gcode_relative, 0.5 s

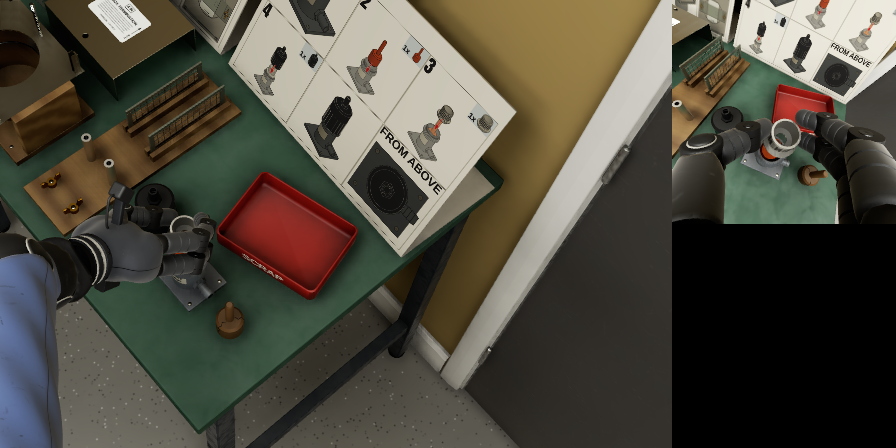R 801 179 165, 66 36 -66, 63 -75 21, 27, tips 0 -25 176, 15 22 177, -15 26 178. Base. Camera 701 -387 1376, 22 38 -90, 94 -34 8

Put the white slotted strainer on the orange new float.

G91 G1 X-0.2 Y0.7 Z-40.8 A-1.7 B-0.5 C0.0 S12.0
